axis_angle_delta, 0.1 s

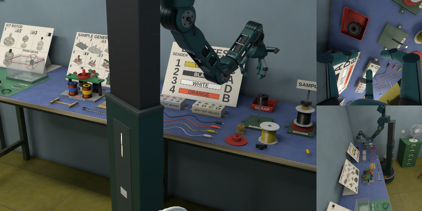R 588 41 195, 1 -1 -100, -93 -36 0, 62, tips 0 -39 146, 34 20 145, -34 20 145. Base. Camera -831 -1130 791, 54 74 -39, 81 -59 0

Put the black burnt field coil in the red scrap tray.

done
